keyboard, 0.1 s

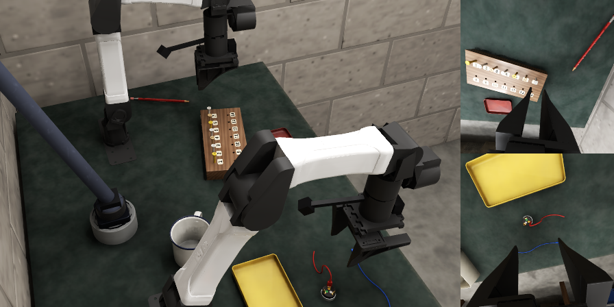R 211 825 619, -5 100 -3, -25 1 97, 75. L -82 801 1118, 0 100 -3, -20 3 98, 22. Camera 1742, 0 68 73, 100 0 0

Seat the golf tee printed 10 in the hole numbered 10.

L> d3 f7 i1 e1 l3
